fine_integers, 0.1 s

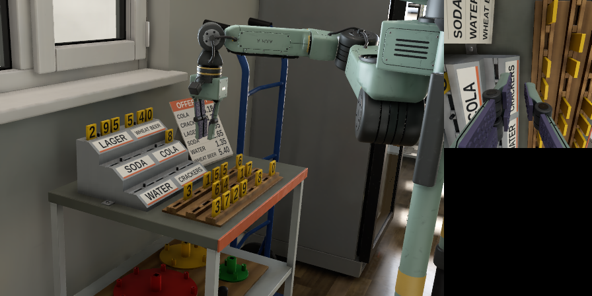R 723 -83 130, 1 0 -100, -99 -17 -1, 16. Base. Camera -98 968 485, 57 -77 -28, -80 -60 5
72321,-8303,13045,-23998,20192,-126,1598,0,0,0

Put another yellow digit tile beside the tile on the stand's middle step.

67725,-9329,11396,-24029,20224,0,1600,-4,-2,0
